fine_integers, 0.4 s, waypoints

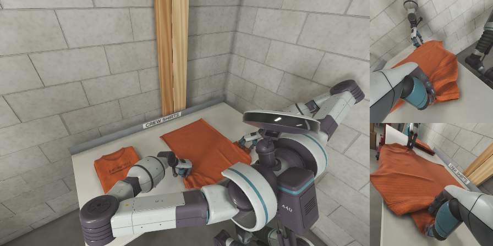R 439 -381 22, 4 2 -100, 69 72 4, 35, tips 21 30 153, 30 85 155, 6 85 155. L 471 187 42, 1 0 -100, 0 100 0, 0, tips 20 -53 151, 29 -66 154, 6 -67 153. Base. Camera -85 572 1004, 66 -44 -61, -54 -84 2
43856,-38056,2202,11650,28877,470,3520,2068,2970,15314,3005,8522,15476,555,8537,15456,47110,18706,4220,16,31335,-49,0,1971,-5261,15089,2876,-6640,15366,564,-6700,15285,0,0,0

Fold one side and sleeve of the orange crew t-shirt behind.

43932,-38126,1676,11622,28877,801,0,2295,5525,14710,2959,6871,15075,655,7606,15184,47198,18650,4146,13,31348,-39,0,2427,-7023,14385,2904,-5358,14861,636,-6247,15054,-8,-2,-1
